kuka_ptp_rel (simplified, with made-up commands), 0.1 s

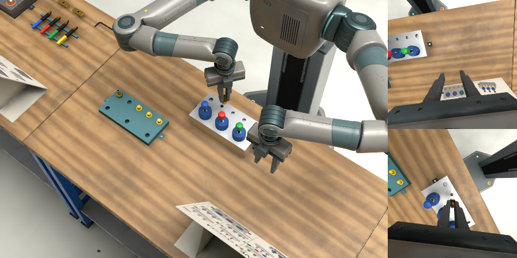R joints 86 21 -82 133 -89 97 -119, 390 -41 139, 0 0 -100, -78 62 0, 12. L joints 106 47 -97 112 -78 91 -115, 552 241 213, 0 1 -100, 0 100 1, 48. Torso joints 746. Base. Camera 1227 569 1701, -37 -34 -86, -62 78 -4

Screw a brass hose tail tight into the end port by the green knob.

R: PTP_REL {A1 0.47, A2 -3.54, A3 -0.27, A4 -3.19, A5 0.30, A6 -0.41, A7 -3.16}
R: GRIP(0.5)
L: PTP_REL {A1 0.50, A2 -0.07, A3 0.23, A4 -0.23, A5 0.55, A6 0.45, A7 -0.11}
SET_torso({t1 -5.9})
